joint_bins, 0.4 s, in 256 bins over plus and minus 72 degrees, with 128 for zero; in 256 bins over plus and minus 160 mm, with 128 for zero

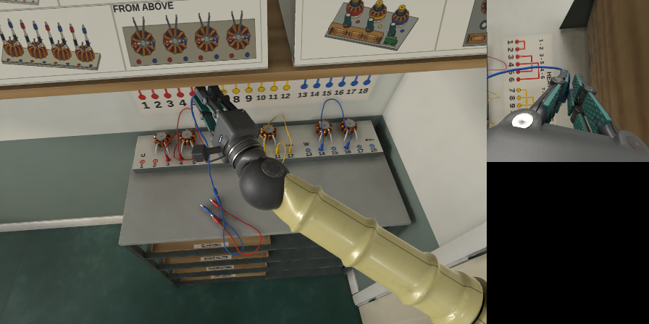R joints 125 57 83 125 44 30 3, 711 -65 539, 77 64 -2, 23 -26 94, 11. Torso joints 588. Base. Camera 302 -233 965, 53 13 -84, 20 -98 -3

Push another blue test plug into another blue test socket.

128 128 128 128 128 128 128 16 128 128 128 128
